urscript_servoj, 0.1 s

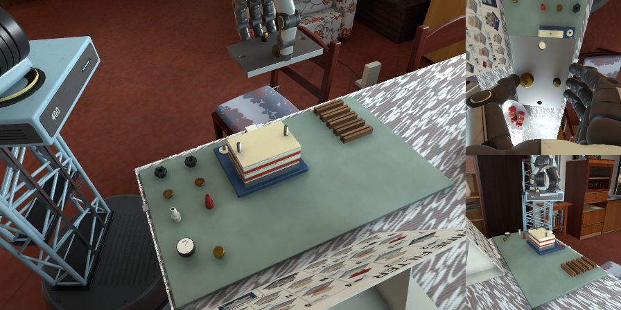R joints 16 17 21 107 -14 55 -102, 660 -5 399, 4 -9 -100, -41 91 -10, 91, tips 0 -58 176, 30 56 178, 0 56 178, -30 56 178. Torso joints 546. Base. Camera 630 -607 709, -9 68 -73, 100 3 -9
servoj([0.2783, 0.2993, 0.3714, 1.8761, -0.2446, 0.9632, -1.7777])
rq_move(102)
set_thumb([0.000, -0.058, 0.176])
set_index([0.030, 0.056, 0.178])
set_middle([0.000, 0.056, 0.178])
set_ring([-0.030, 0.056, 0.178])
set_torso([0.546])
set_base([0.000, 0.000, 0.0000])

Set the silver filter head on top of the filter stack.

servoj([0.2520, 0.3481, 0.3613, 1.9150, -0.2777, 0.8848, -1.7295])
rq_move(127)
set_thumb([0.000, -0.026, 0.171])
set_index([0.030, 0.037, 0.177])
set_middle([0.000, 0.036, 0.176])
set_ring([-0.030, 0.035, 0.176])
set_base([0.000, 0.000, 0.0002])
